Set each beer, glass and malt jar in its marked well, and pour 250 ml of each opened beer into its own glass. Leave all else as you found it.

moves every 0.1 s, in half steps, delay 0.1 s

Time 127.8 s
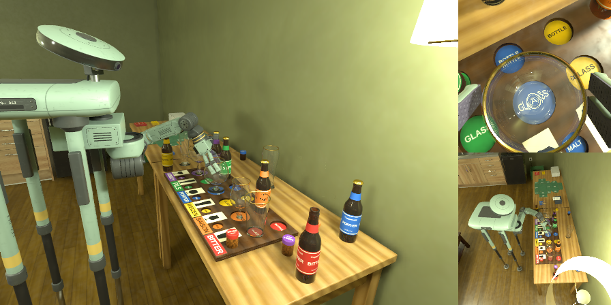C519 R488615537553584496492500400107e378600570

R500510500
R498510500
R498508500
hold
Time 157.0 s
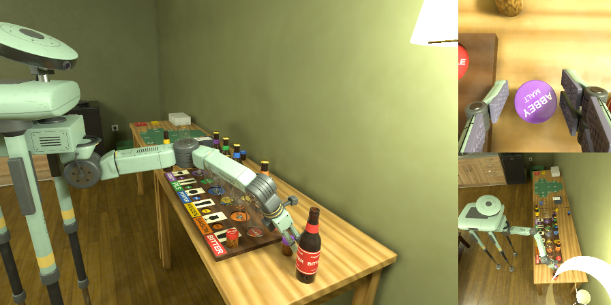C519 R552636435548585523544500410046e461581487

hold
hold
hold
hold
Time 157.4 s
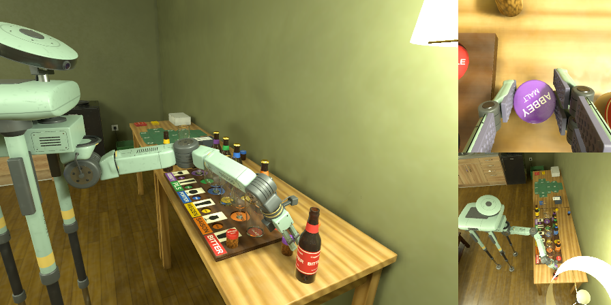C519 R552636435548585523544500410040e461581487

hold
hold
R500496500
R500488500
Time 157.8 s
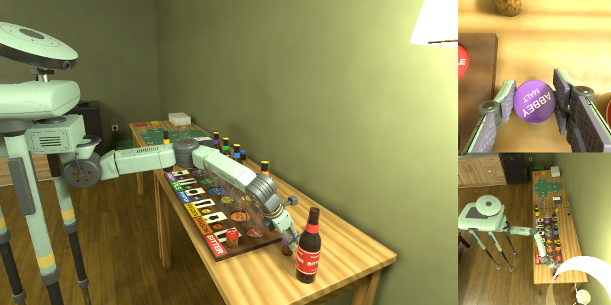C519 R552636435548585523544500410040e461580487

R500476500
R500470500
R500468500
R500474500
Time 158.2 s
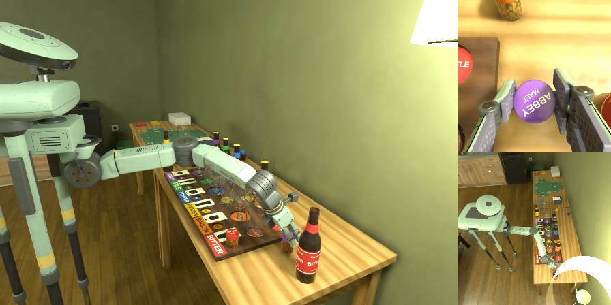C519 R552630435548585523544500410040e460578487

R500484500
hold
hold
hold
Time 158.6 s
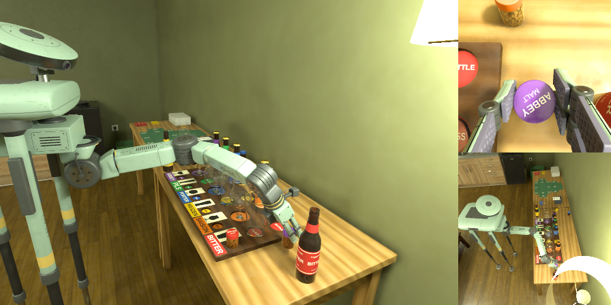C519 R552628435548585523544500410040e460577487

R500476500
R500452500498500500500
R500422500
R498406504
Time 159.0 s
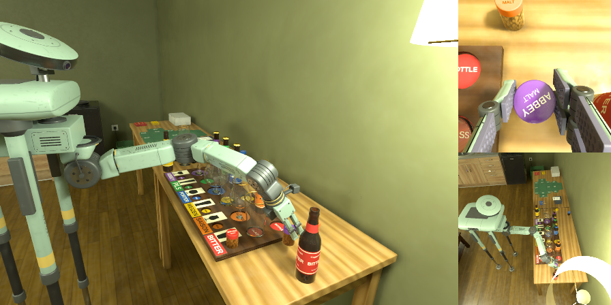C519 R552622435548585522544499410040e459573486

R487396507
R475392516
R456400529
R439414540
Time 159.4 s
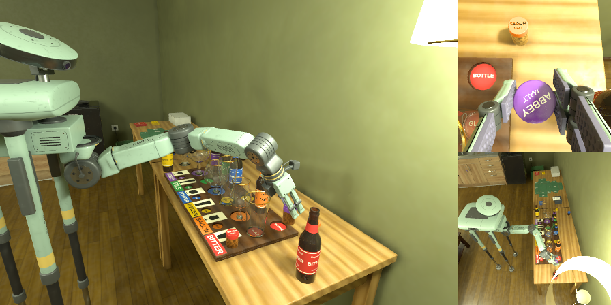C519 R548601437548585522544499410040e456562489

R424440551e465468576
R412462558
R405484562
R401494561
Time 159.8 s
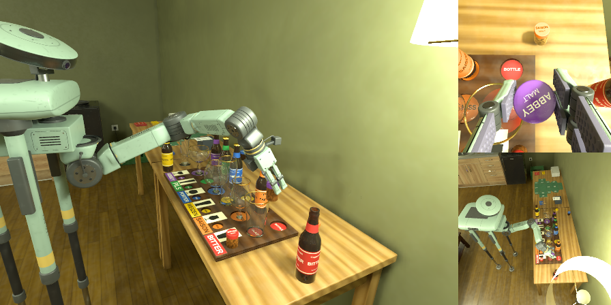C519 R532589448549585522543499410040e447556507

R401500563
R403502563
R403504561
R401504561
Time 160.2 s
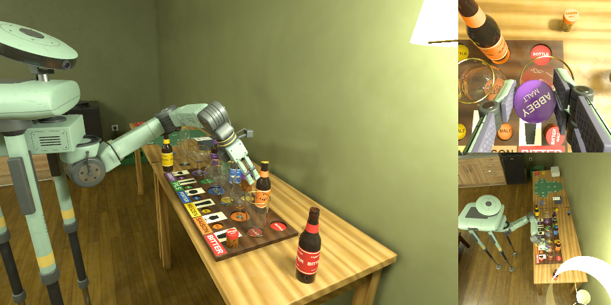C519 R509589463549585522543499410040e434555525

R401502563
R401502565e423516569
R403502565e421522565
R407504570e415526562
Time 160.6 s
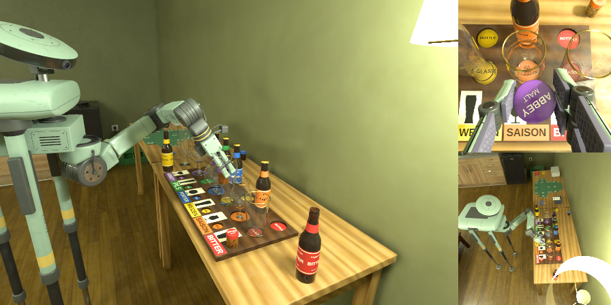C519 R492589474549585522543499410040e418558539

R409502574e403526561
R412502578e380508554
R418502584e368512549
R423502591e359514538
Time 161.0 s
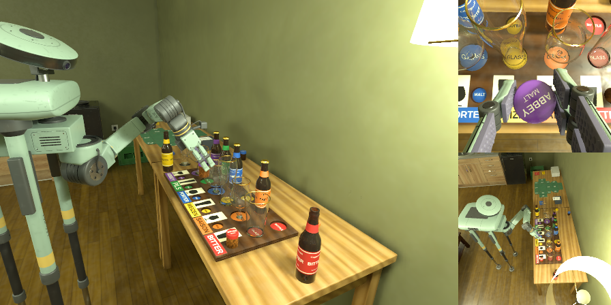C519 R474589489548585523544499410040e395561551

R431504597e360526528
R441506600e368542523
R449516601e386566518
R455526603502500500500e399578511
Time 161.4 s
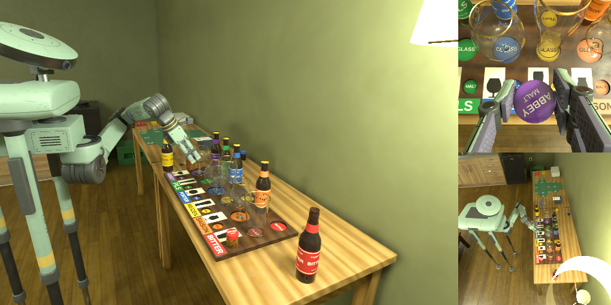C519 R460590509548585522543499410040e368570556

R461536602
R463540598
R469544594
R472550592
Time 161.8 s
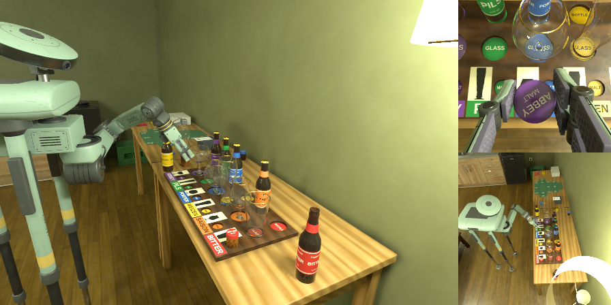C519 R452597530548585523543499410040e350587556

R474554590
R476554589
R478552587
R478550583
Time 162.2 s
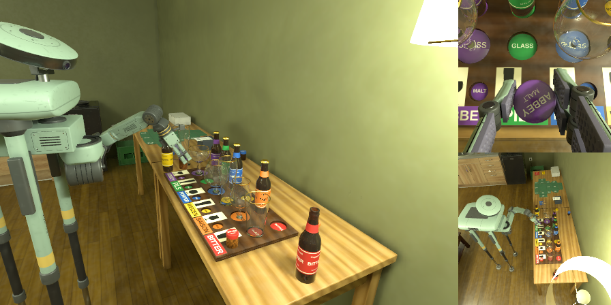C519 R447609549548585522543499410040e338600552

R478552585
R478552583
R479552577
R481552569
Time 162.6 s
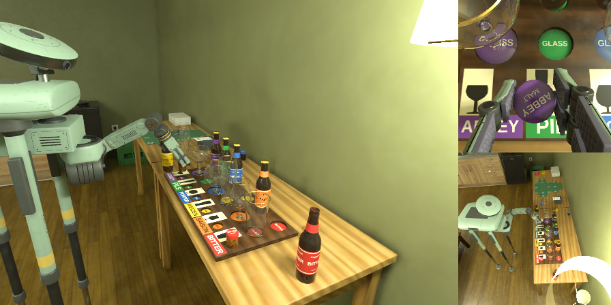C519 R442621568548585523543500410040e332609547

R487550547
R492546524
R498528506
R500510500
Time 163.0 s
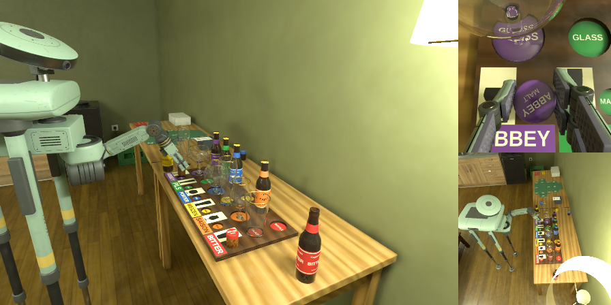C519 R440630574548585523543500410040e330615544

hold
hold
hold
hold
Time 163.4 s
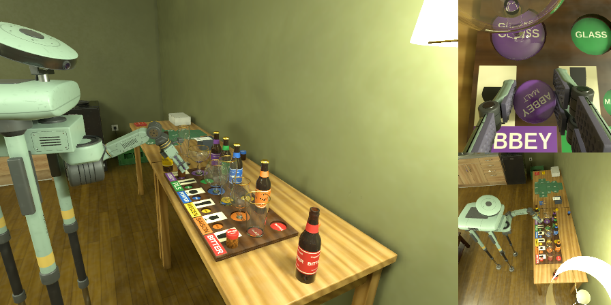C519 R440630574548585523543500410040e330615544

R498502498
R498506498
R498510500
R500510500
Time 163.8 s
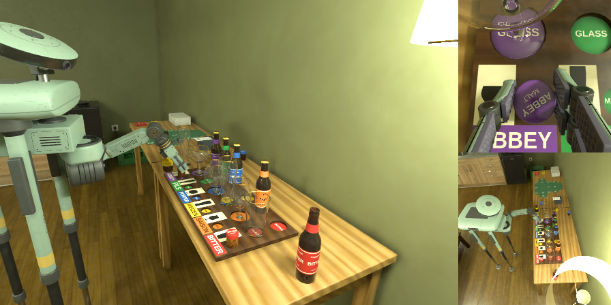C519 R440631574548585523543500410040e329616544

R500510500
R500510498
R500510500
R500506500
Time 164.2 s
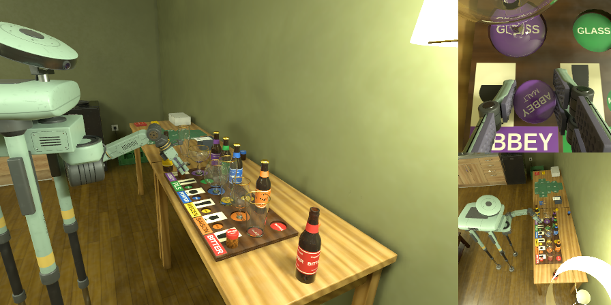C519 R440633574548585523544500410040e329617543

hold
hold
R500502500
R500504500
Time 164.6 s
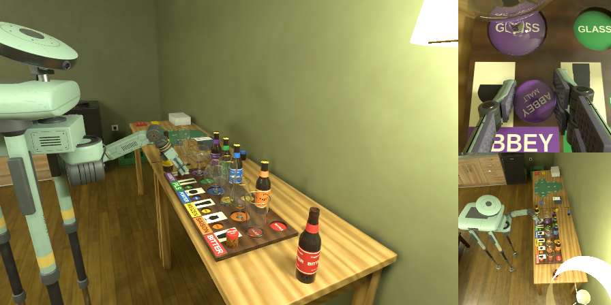C519 R440634574548585523543500410040e329617543

R500506500
R500500500
hold
hold
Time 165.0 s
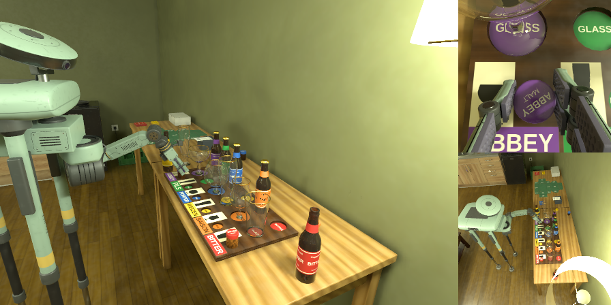C519 R440634574548585523543500410040e329617543

hold
hold
hold
R500500500500500500521
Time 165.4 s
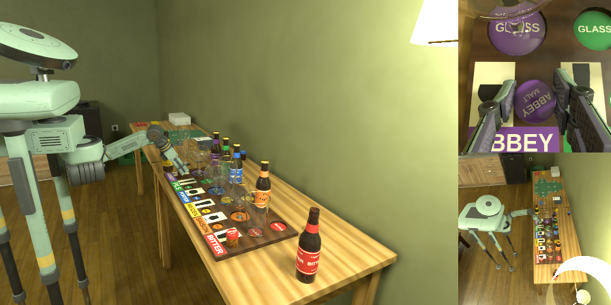C519 R440634574548585523543500410040e329617543

hold
hold
hold
hold
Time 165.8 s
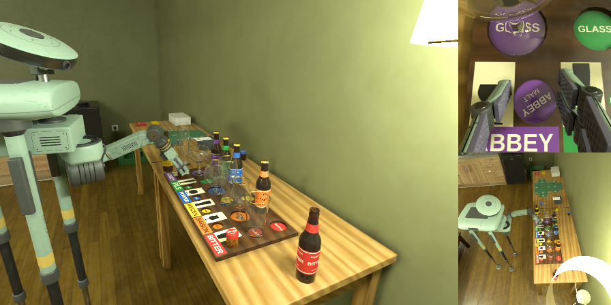C519 R440634574548585523543500410061e329617543

hold
hold
hold
R500478498
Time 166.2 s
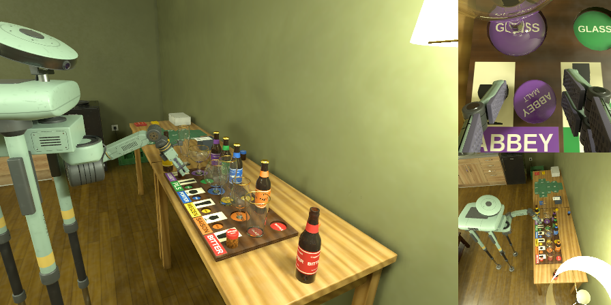C519 R440634574548585523543500410061e329617543

R498452498500500500508
R494424498500498500500
R490406499500496500524
R492394505500492500500
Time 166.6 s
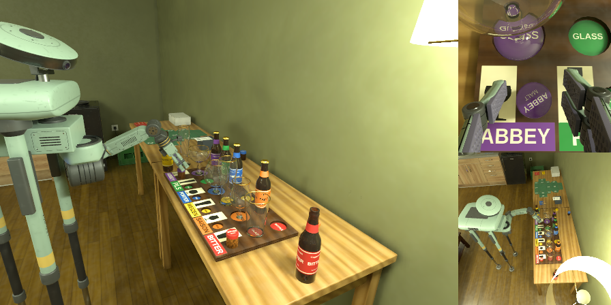C519 R439620574548585524545500411061e330609546

R493390518500490500530
R489400543500490502500
R483414569500488500522
R480428589500488500500
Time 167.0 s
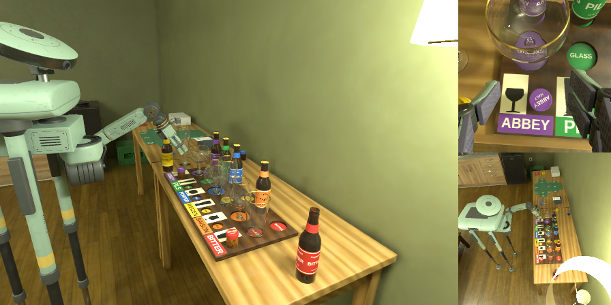C519 R437601580545585527550500413083e333594550

R477438597500490500500
R477444601500490500500
R477448605502488500500
R485456605502488500500
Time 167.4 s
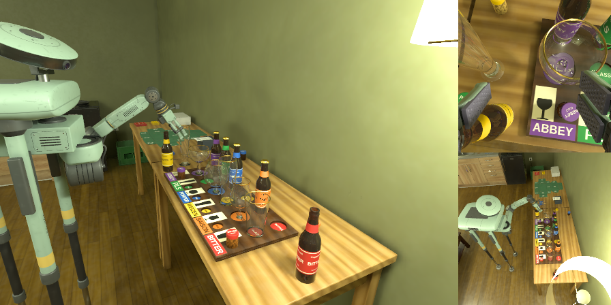C519 R432588599543585529557499418092e338585552

R492464608502488500500
R505478601502490500500
R513486595502490500500
R519494577502492500500
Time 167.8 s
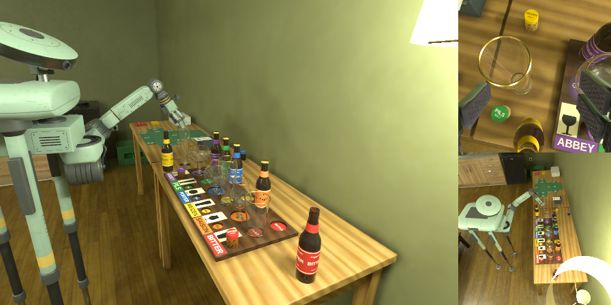C519 R432581620541585532562499422092e349577554

R518498557504494500500
R510502531504496500500
R503502512
hold
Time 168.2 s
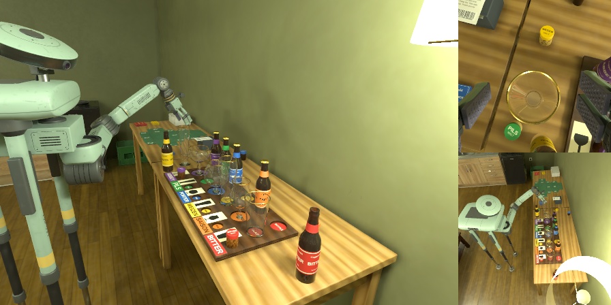C519 R435580630540585534565500424092e355575555

hold
R502522502
R502542502500500500496
R502556502
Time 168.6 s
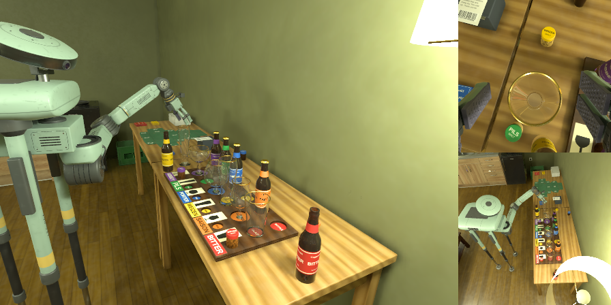C519 R435583631540585534565500424092e353577556

R502554504502500498495
R504548502
R504538502e494528502
R502520502e502520502
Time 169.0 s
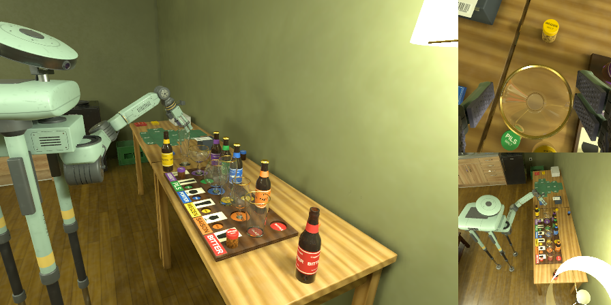C519 R435594631540584535565500424086e351584556

R500508500e502506502
hold
R498498500500500500469
hold
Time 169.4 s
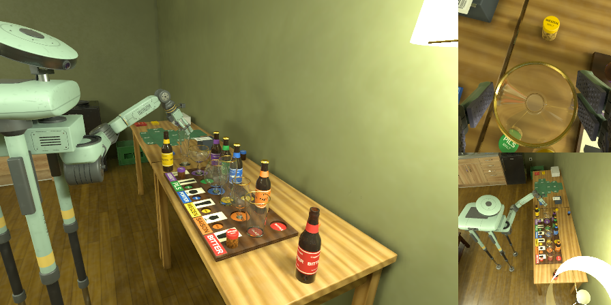C519 R435595631540584535565500424086e351585556

R500500500
hold
hold
hold
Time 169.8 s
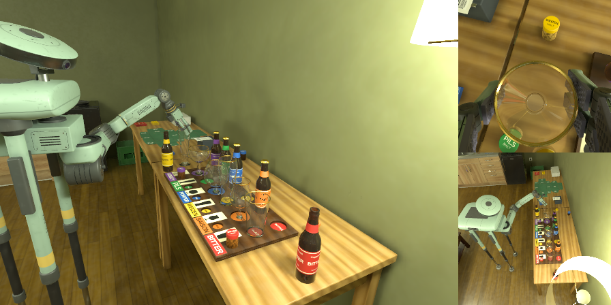C519 R435595631540584535565500424066e351585556

hold
hold
hold
hold
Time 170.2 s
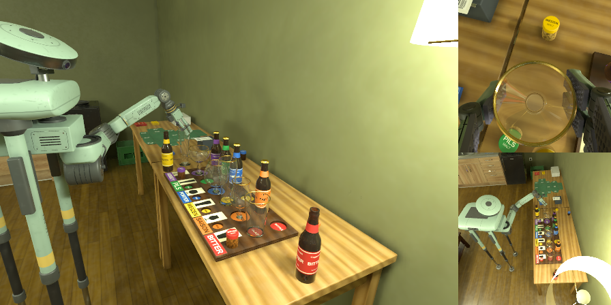C519 R435595631540584535565500424066e351585556

R500494500
R500488500
R500476500
R500468500
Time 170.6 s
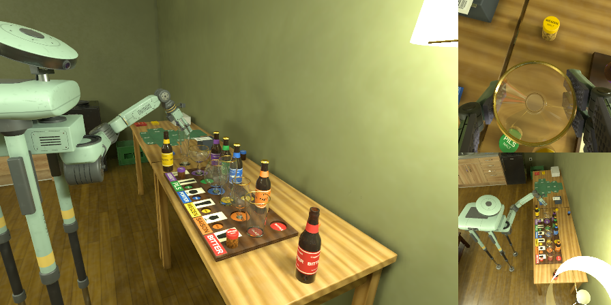C519 R435593631540585535565500424066e351583556

R500464500
R500470500
R500482498
hold
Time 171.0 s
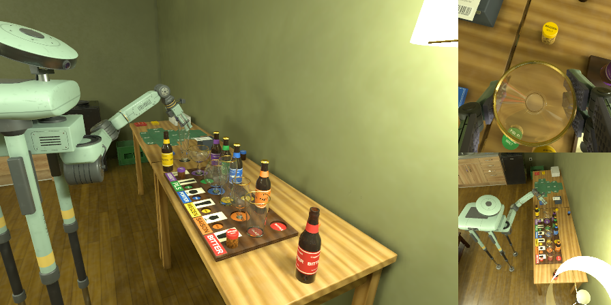C519 R435588631540585535565500424066e353580556

hold
hold
R505478492
R509456483
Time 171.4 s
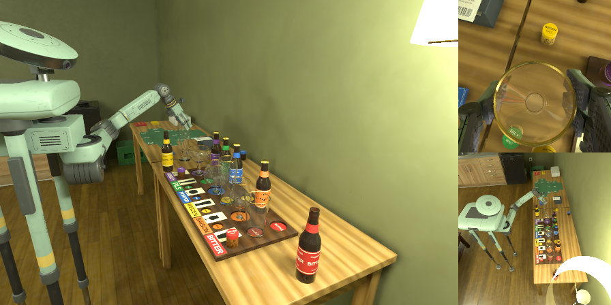C519 R435588631540585535565500424066e353579556

R516430471
R518418465
R523404459502500498500
R525400458
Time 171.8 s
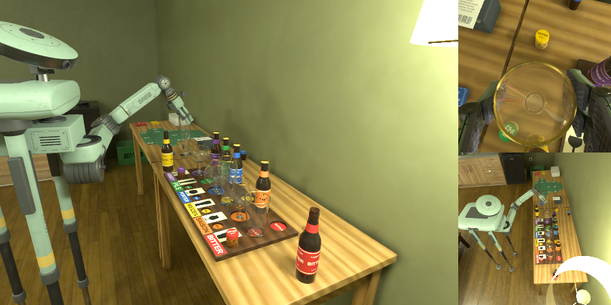C519 R439573625540585535565500424066e357570555

R525398456
R527398452
R530404448
R536410440e543448483
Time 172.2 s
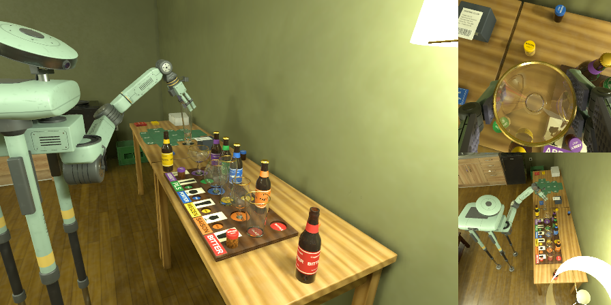C519 R444553616541584535565500424066e364556551

R541436429e533464486
R550460417
R552482409
R555492404
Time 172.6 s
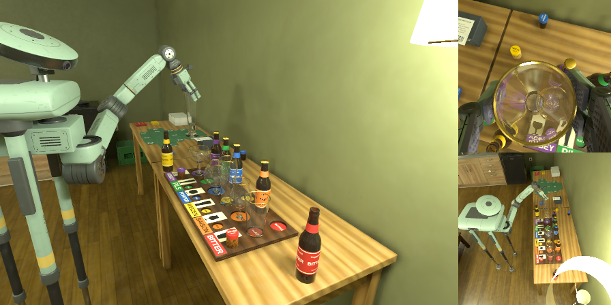C519 R453541600541584536565500424066e369551549

R559498402
R557500406
R557512406
R553528407
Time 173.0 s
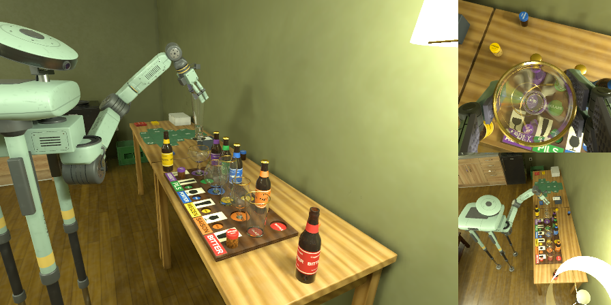C519 R465541581541584536565500424066e373549548

R543554425
R532576446e507538519
R518592469
R511600485
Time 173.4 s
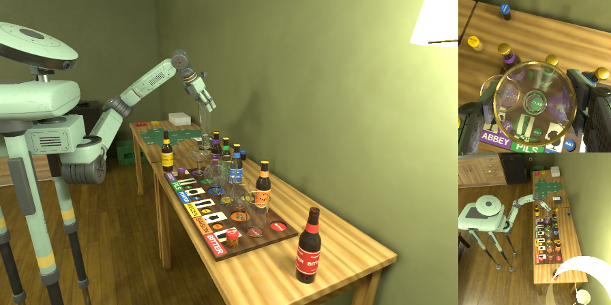C519 R474556565541584536565500424066e374556551

R502598496
R500600500
R498596500
R498588500
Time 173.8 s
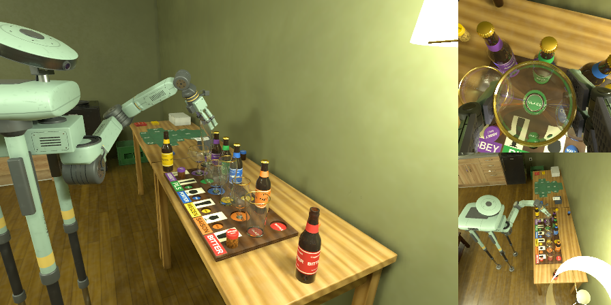C519 R474574565541584536565500424066e369566555

R498570500
R498550500
R500526500
hold
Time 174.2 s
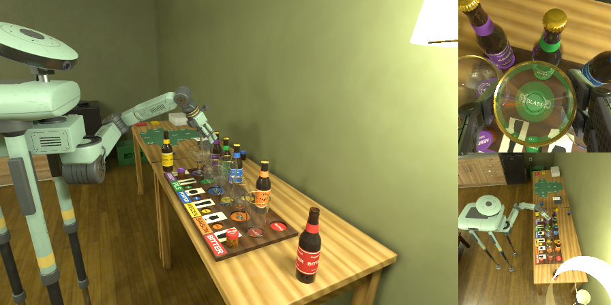C519 R474588565541584536565500424066e367573557

hold
hold
hold
R498498498
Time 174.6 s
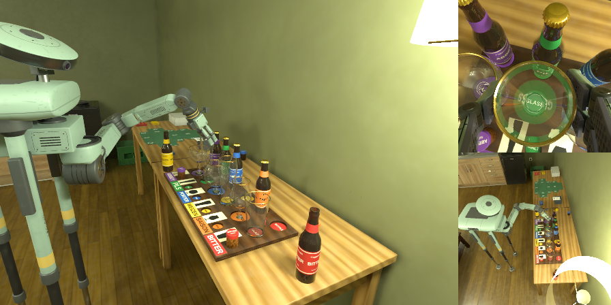C519 R474589565541584535565500424066e367573557

R496502498
R494506498
R496510498
R498510500
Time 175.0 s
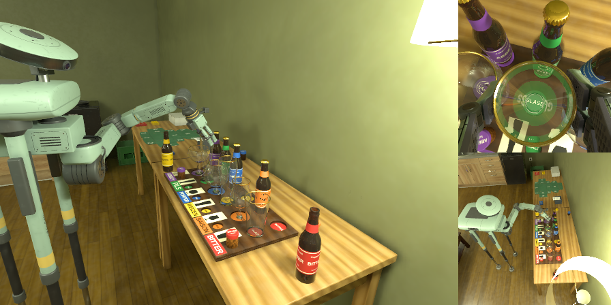C519 R474590565541584536565500424066e366573557

R500510500
R500508500
R500508500
R498508500
